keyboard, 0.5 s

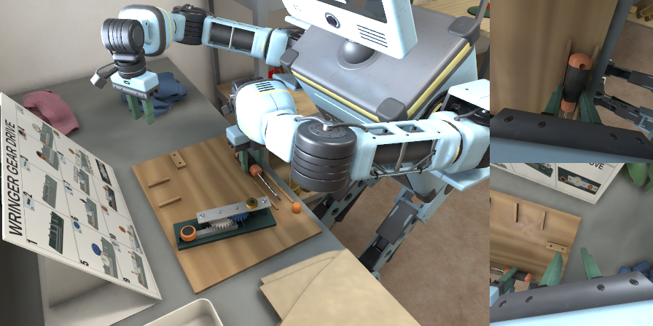R -278 511 819, 0 100 0, -85 0 52, 35. L -10 638 769, -1 100 0, 88 1 48, 31. Base. Camera 1466, -3 64 77, 100 4 0

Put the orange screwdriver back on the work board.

L> f1 z15
